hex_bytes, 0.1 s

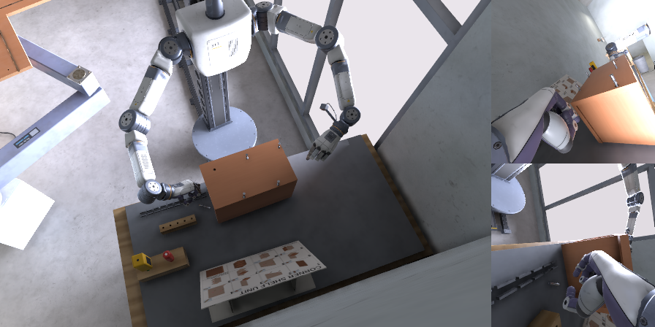R -208 1317 461, 46 84 -30, 62 -6 78, 11, tips 18 28 106, 17 65 108, 6 44 74, -10 40 66, -21 40 60. L 255 1191 591, -43 83 -36, 53 55 64, 0, tips 21 -44 80, 18 -48 125, 6 -44 74, -10 -40 66, -22 -38 59. Base. Camera 1412, 0 90 43, 100 0 0

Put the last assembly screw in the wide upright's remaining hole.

800800800800800800E708037E380D7F382880F80D8008108007FF81D800800800800800800800800800FFF800800800800800800800800800800800800800800800800800800
